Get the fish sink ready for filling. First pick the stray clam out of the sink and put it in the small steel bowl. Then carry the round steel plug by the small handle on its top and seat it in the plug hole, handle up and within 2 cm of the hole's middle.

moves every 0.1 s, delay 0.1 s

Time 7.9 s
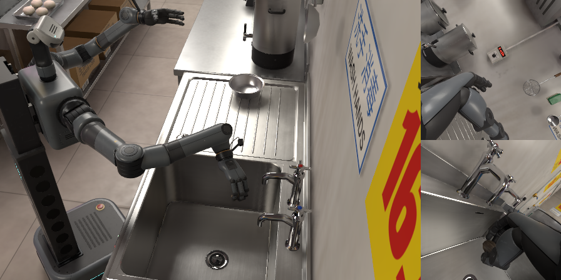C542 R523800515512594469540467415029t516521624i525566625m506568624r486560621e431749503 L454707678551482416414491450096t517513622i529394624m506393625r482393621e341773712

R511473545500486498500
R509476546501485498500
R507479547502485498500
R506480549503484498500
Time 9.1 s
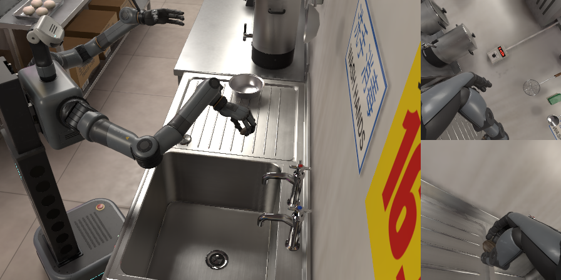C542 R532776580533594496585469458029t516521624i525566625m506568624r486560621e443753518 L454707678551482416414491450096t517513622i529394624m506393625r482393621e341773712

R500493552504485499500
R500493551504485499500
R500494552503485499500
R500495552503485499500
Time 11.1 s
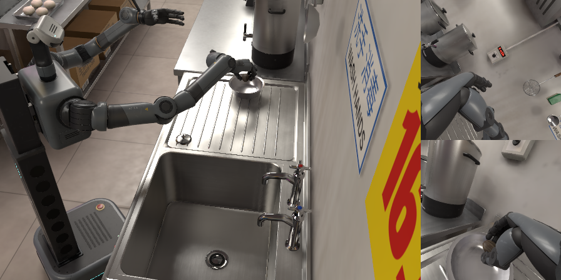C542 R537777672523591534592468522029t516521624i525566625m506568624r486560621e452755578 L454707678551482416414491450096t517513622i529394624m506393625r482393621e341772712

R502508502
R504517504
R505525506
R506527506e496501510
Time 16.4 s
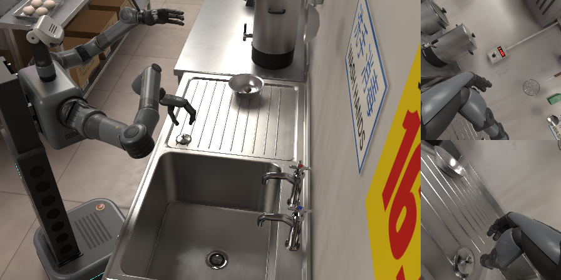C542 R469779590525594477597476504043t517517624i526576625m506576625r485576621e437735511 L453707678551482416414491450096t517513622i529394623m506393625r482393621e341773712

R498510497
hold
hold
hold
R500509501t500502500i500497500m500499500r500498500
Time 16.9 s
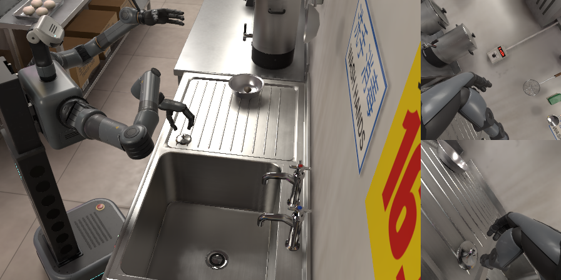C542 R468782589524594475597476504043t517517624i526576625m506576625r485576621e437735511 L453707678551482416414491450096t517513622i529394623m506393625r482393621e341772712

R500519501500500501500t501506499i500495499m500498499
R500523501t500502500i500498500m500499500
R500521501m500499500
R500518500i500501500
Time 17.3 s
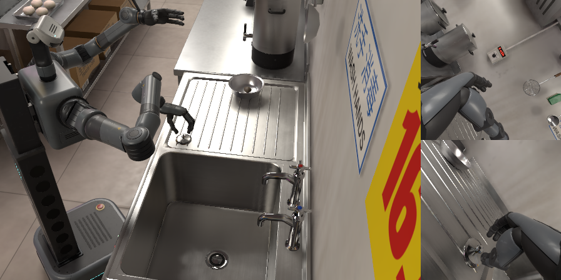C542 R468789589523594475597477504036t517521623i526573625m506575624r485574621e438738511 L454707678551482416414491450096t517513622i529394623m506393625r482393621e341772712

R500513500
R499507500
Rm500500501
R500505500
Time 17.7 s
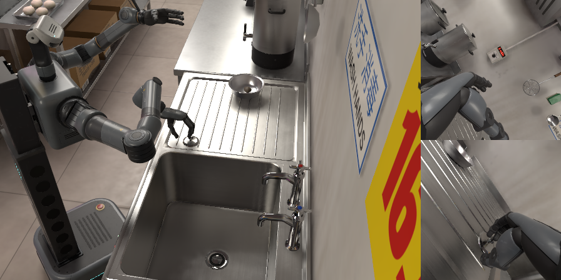C542 R468793590524594475597476504038t517519624i526574625m506575624r485574621e439741512 L453707678551482416414491450096t517513622i529394623m506393625r482393621e341772712

Rm500498501
R500504500t500497500i500503500m500501502r500503500
R500499500m500502502
R501492499t500498500
R505482498500501501500
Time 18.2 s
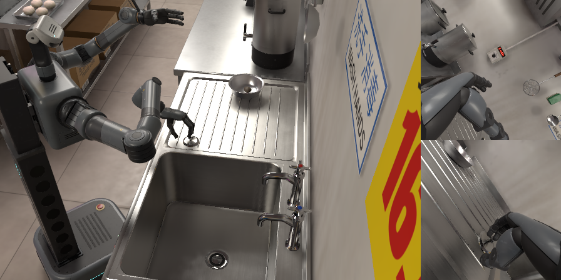C542 R468793590524594475597476504042t517517624i526576625m506576625r485576621e439741512 L453707678551482416414491450096t517513622i529394624m506393625r482393621e341773712

R508474498500502501500m500500499
R512477496500504501500
R516484494500505501500
R516494495500504501500
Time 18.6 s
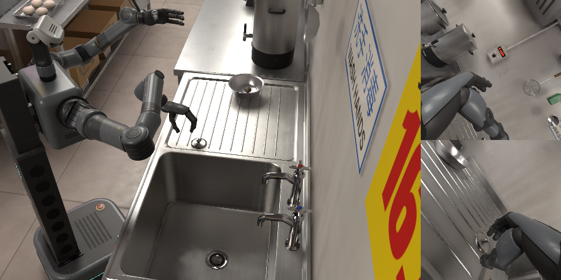C542 R471785588522594474597478501043t517517624i526576625m506577625r485577621e438737511 L453707678551482416414491450096t517513622i529394623m506393625r482393621e341772712

R512502496500503500500
R506504498
hold
hold
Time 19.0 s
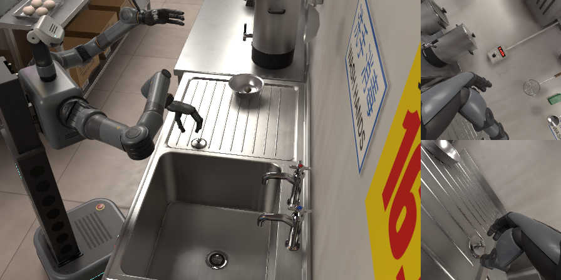C542 R476784587520594473598478496043t517517624i526577625m506577625r485577621e438737511 L454707678551482416414491450096t517513622i529394624m506393625r482393621e341772712

hold
R506502496t500503500i500497500m500497500r500497500
R513505493t500504500i500498500m500499500
R516510492t500502500i500498500m500498500
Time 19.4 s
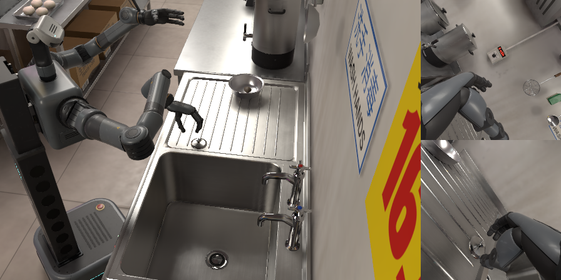C542 R477784586520594473598478496042t517517624i526576625m506576625r485576621e437736510 L453707678551482416414491450096t517513622i529394623m506393625r482393621e341772712

R515515492t500503500i500498500
R511517494t500500499i500499500
R506516497500499499500t500499500
R502514499t500499500i500501500
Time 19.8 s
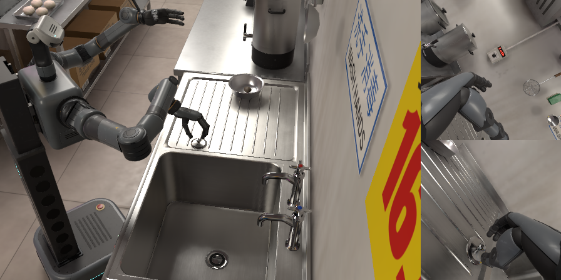C542 R483790583520594473598478496036t517521623i526573625m506574624r485574621e436736509 L454707678551482416414491450096t517513622i529394624m506393625r482393621e341772712

R500511500
R499506500
hold
hold
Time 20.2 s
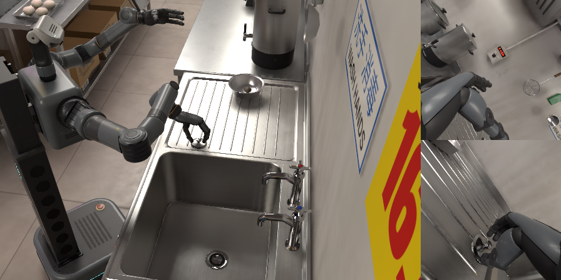C542 R484794583521594473597477497037t516520623i526574625m506574624r485574621e436737509 L453707678551482416414491450096t517513622i529394623m506393625r482393621e341772712

hold
Rt501504500i500495500m500495500r500494500
hold
Rt501504500i500495500m500495500r501494500
Rt501504500i500495500m500495500r501494500
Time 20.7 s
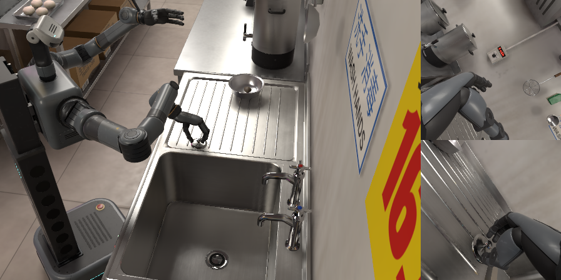C542 R484794583521594473597478497031t516522623i526570625m506570624r485569621e436737509 L453707678551482416414491450096t517513622i529394623m506393625r482393621e341773712

Rt501504500i500495500m500495500r501494500
Rt501505500i499495500m500495500r501494500
R501501500t500505500i499495500m500495500r501494500
Rt500505500i500500499m500495500r501494500
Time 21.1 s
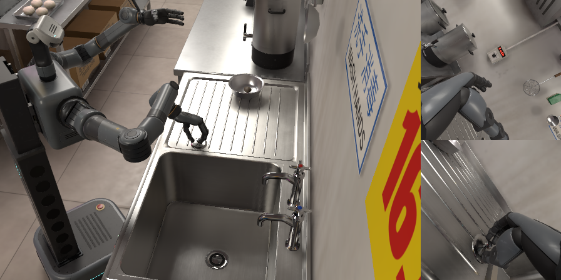C542 R484794583521594473597478497023t517525624i525565625m506564625r486562621e436737509 L453707678551482416414491450096t517513622i529394624m506393625r482393621e341772712

Rt500505500i500501500m500500499r501494500
Rt500505500m500501500r501494499
Rt501506500r500495499
Rt501506500
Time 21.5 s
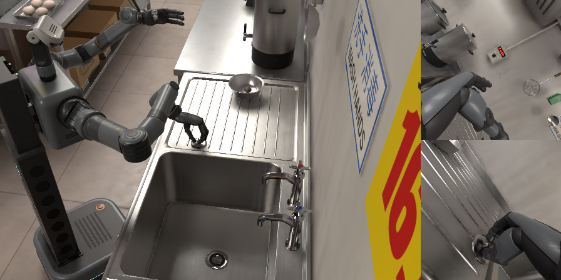C542 R484795583521594473597478497017t516531624i525565625m506564625r487554621e436738509 L453707678551482416414491450096t517513622i529394623m506393625r482393621e341772712

Rt500502499i500497499m500499499r500505500
Rt500506498i500494499m500497499
Rt501510496i499492497m500495498
Ri499493498
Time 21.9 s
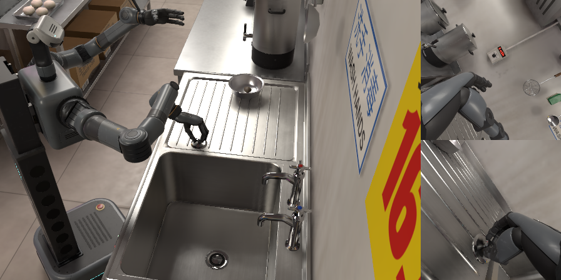C542 R484795583521594473597477497014t516533623i525564625m506563625r487557621e436738509 L454707678551482416414491450096t517513622i529394624m506393625r482393621e341772712

Rt501508498i500495499m500497499
hold
hold
hold
R500493500500501500500
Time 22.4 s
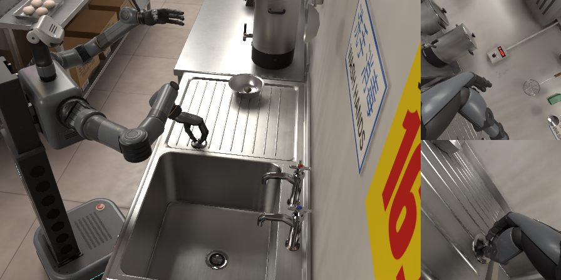C542 R484795583521594473597477497013t516533623i525564625m506563624r486558621e436738509 L454707678551482416414491450096t517513622i529394623m506393625r482393621e341772712

R501484499
R505475495500503500500
R508470491501506500500
R515469483502511500500
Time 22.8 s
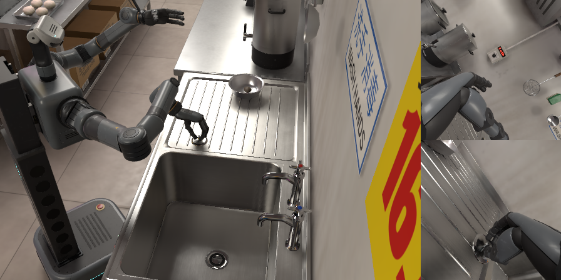C542 R485789582520594473597477495013t516533623i525564625m506563624r486558621e435735508 L454707678551482416414491450096t517513622i529394623m506393625r482393621e341772712

R520473475502516501500
R523481470502518501500
R524489469502519501500t501510497i500494498
R524497466501520500500t501508498
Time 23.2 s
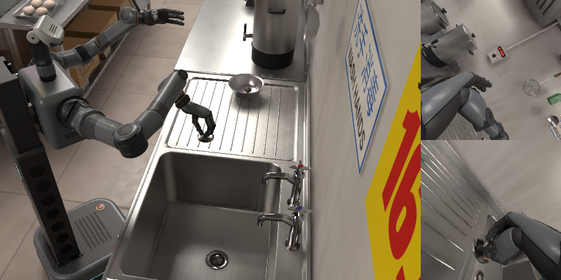C542 R492778572514595472594479474013t516533623i525564625m506563624r486558621e433731507 L453707678551482416414491450096t517513622i529394623m506393625r482393621e341773712

R522503465501519500500
R521507463501519500500i500495499
R520511461500519500500
R518518458500519500500
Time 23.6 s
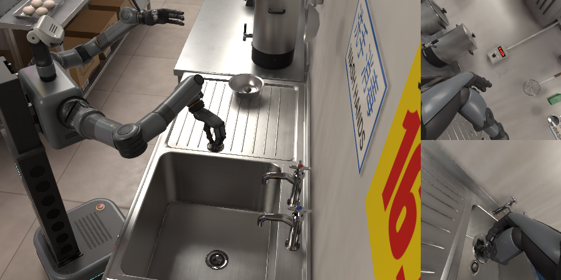C542 R502778557505596472583481447013t516533623i525563625m506562624r486558621e432731507 L454707678551482416414491450096t517513622i529394623m506393625r482393621e341772712

R516522456500519500500
R513526455500517500500
R509530456500515500500
R506534457500514500500t501511497i500494498m500497499
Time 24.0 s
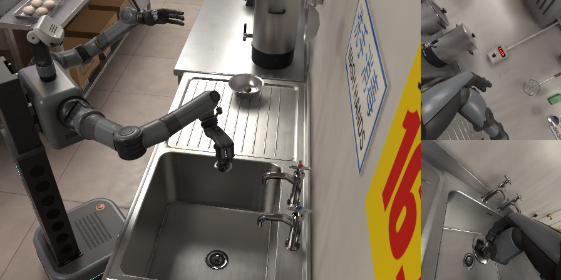C542 R509787538496596472565481427013t516533623i525563625m506562624r486558621e432733506 L454707678551482416414491450096t517513622i529394623m506393625r482393621e341772712

R503537458499512500500i499493498m500496499
R500539461499510500500
R498540464500509499500
R496543465500508499500t502511496m500496498
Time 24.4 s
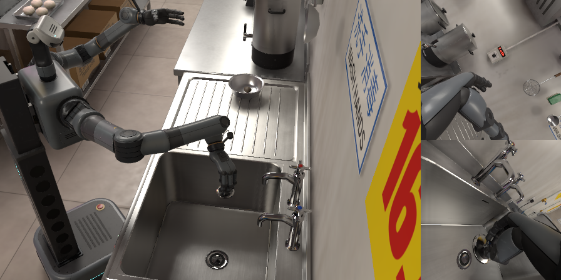C542 R510803520490596473551481416013t516533623i525563625m506562625r486558621e431735505 L454707678551482416414491450096t517513622i529394623m506393625r482393621e341772712

R495544466500507500500
R493545469500506500500
R492546471500505499500
R492547472500504499500
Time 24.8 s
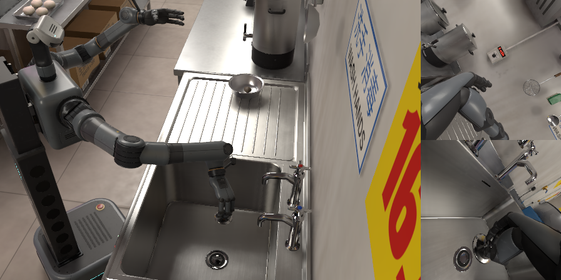C542 R508822506488596474541481411013t517533623i525563625m506562624r486558621e432741504 L454707678551482416414491450096t517513622i529394623m506393625r482393621e341772712

R492546475500504500500
R492543479500503500500
R492537482500502500500
R494528486500502499500
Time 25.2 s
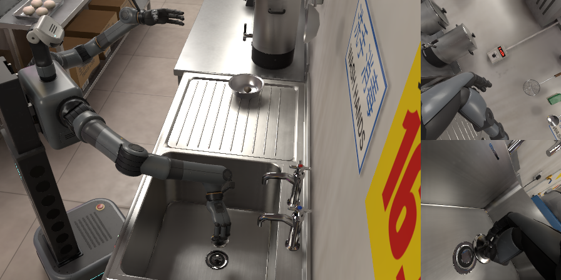C542 R504842495486596475536481409013t517533623i525563625m506562624r486558621e432750504 L454707678551482416414491450096t517513622i529394623m506393625r482393621e341772712

R496519492
R498510496t501509498i500494498m500497499
R499503499t500507498i500495498m500498499
hold
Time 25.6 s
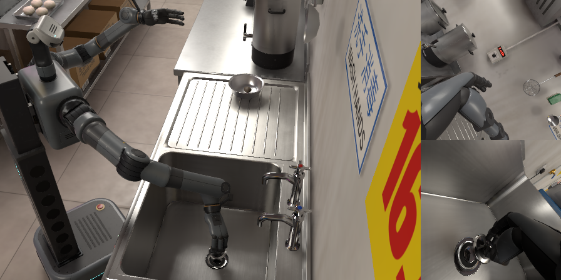C542 R502852491486596476534481408013t517533623i525563625m506562624r486558621e432755505 L454707678551482416414491450096t517513622i529394623m506393625r482393621e341772712

Ri500496499
Rt501508498
hold
R500503500
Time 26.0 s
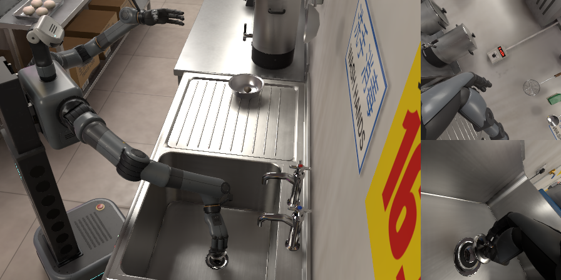C542 R502852490487596475534481408013t516533623i525563625m506562624r486558621e432755505 L453707678551482416414491450096t517513622i529394623m506393625r482393621e341772712

R500511501
R500518502500500501500
R500522502
R500520501
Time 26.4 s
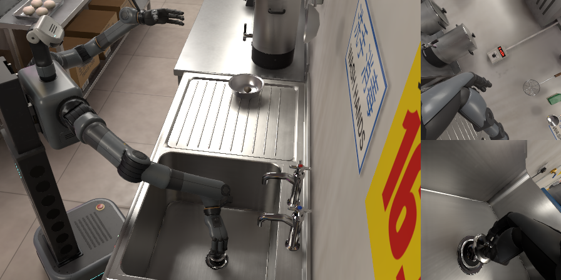C542 R502856491486596475534481408013t516533623i525564625m506563624r486558621e433759506 L453707678551482416414491450096t517513622i529394623m506393625r482393621e341772712

R500516501
R500511500
R499509500
R500508500
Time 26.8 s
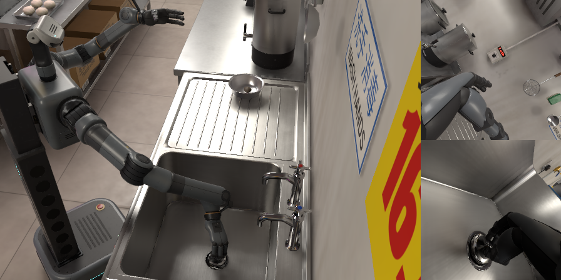C542 R502863491486596475534482408013t516533623i525564625m506563624r486558621e434764508 L454707678551482416414491450096t517513622i529394623m506393625r482393621e341772712

R500508501
R500509500t502508498i500494498m500497499
R499511499t503509498i500493498m500496499
R499513499t503510498m500495499
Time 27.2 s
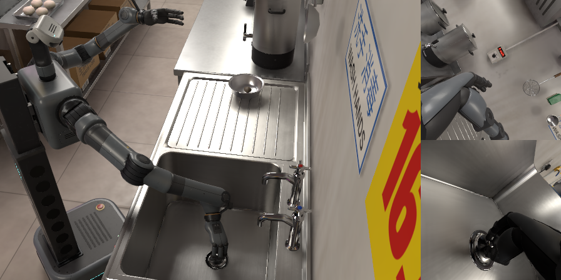C542 R502865491486596475534481408012t515534623i525563625m506563624r486558621e434766509 L453707679551482416414491450096t517513622i529394623m506393625r482393621e341772712

R499514499t503510497m500495499
R499515499m500495498
hold
hold
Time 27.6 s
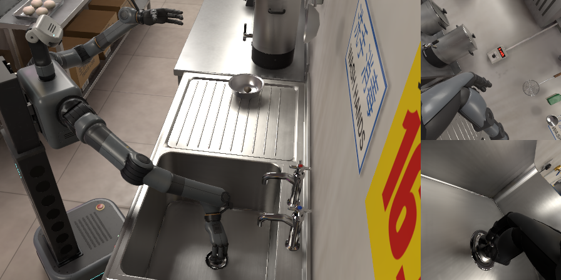C542 R503865492486596476534481408012t514536622i525564625m506565625r486558621e434767510 L452707679551482416414491450096t517513622i529394624m506393625r482393621e341773712

L504500497
hold
R498513498t502505499i500496499m500497499
R498510498t500500501i500499500m500499500
R498507498t500499500i500501500m500501500r500501500
R498505498t500498500i500502500m500501500r500502500
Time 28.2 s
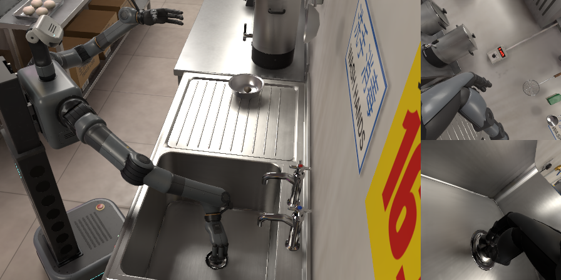C542 R503865492486596476534482408013t513536622i525564625m506566626r486558621e434767510 L453707679551482416414491450096t517513622i529394623m506393625r482393621e341773712

R498503498t500497500i500502500m500502500r500503500
R498501498t500496501i500503500m500503500r500504500
R498495498t501486501i501508500m500507499r499513500
R499488499t502482502i501507500r499511500
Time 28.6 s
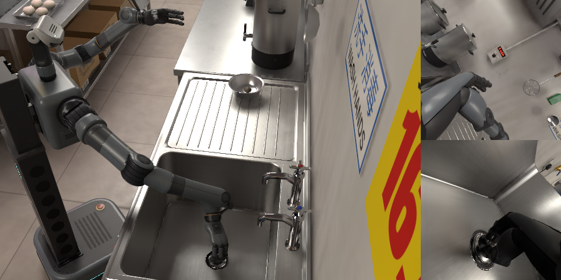C542 R502865491486596476534482408018t514533622i525568625m506569626r486562621e434766509 L453707678551482416414491450096t517513622i529394623m506393625r482393621e341772712

R500476499499500501500t502487501r499509500
R499465500498501501500t502496501m500501500
R498456501497502502500 L500500500
R497450501496503504500 L500500500
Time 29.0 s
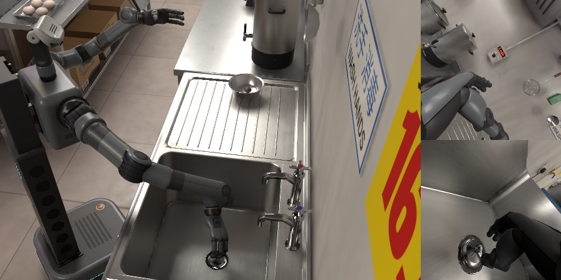C542 R502853491485595474534480408039t516519624i526574625m506574625r485573621e433759506 L453707678551482416414491450096t517513622i529394623m506393625r482393621e341772712

R497449502495504506500
R497449503494505507500
R497453503493505507500
R496459503492505507500
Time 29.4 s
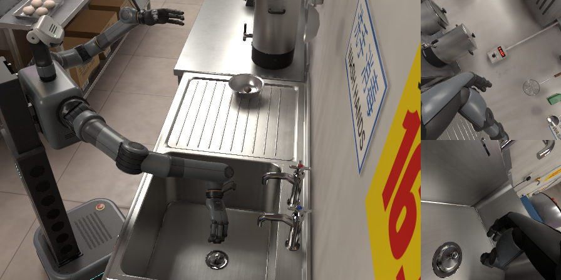C542 R500831491476591467530475408038t517519624i526574625m506574625r485574621e433747504 L453707678551482416414491450096t517513622i529394623m506393625r482393621e341772712

R496468502493504507500
R498476502495503505500
R499486501497502503500
R499494501
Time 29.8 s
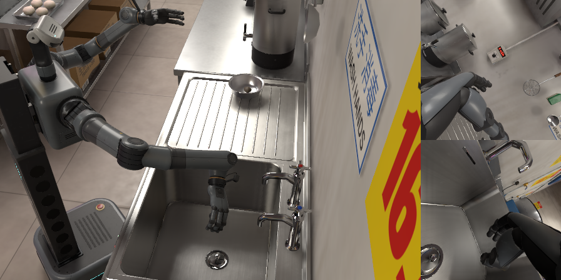C542 R499818492467586461527469409038t517519624i526574625m506574625r485574621e433744505 L454707678551482416414491450096t517513622i529394624m506393625r482393621e341772712

R499499500499501501500
hold
hold
hold
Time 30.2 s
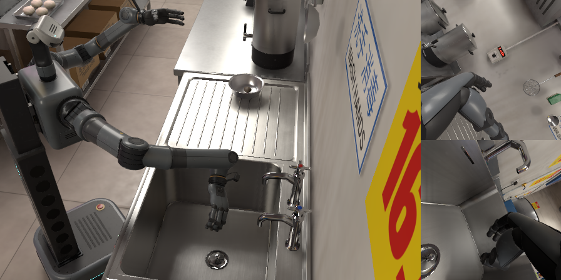C542 R499818492465585460527469409038t517519624i526574625m506574625r485574621e434744506 L454707678551482416414491450096t517513622i529394623m506393625r482393621e341772712

hold
hold
hold
hold
